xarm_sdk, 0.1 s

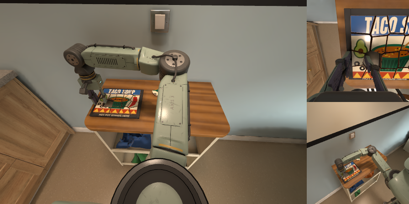R 617 342 888, -1 1 -100, 6 -100 -1, 39. Base. Camera 234 9 1341, 66 8 -75, 12 -99 0
arm.set_servo_cartesian([617.4, 342.3, 887.8, -179.7, 0.5, 3.6])
arm.set_gripper_position(275)
base.move(0.0, 0.0, 0.0)

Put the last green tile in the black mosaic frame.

arm.set_servo_cartesian([619.0, 337.5, 902.8, -179.7, 0.5, 4.1])
arm.set_gripper_position(396)
